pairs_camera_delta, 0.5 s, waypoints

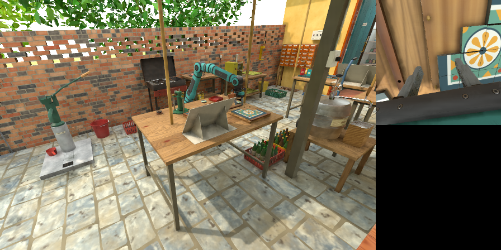R 510 -210 1717, 15 93 32, 62 16 -76, 65. Base. Camera 697, -5 -89 -45

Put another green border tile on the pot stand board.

position x=+10 y=-122 z=+131 rotation rx=-7.2 ry=-36.1 rz=-7.7 grip=+3 | base forward=+0 left=+0 turn_left=+0.0
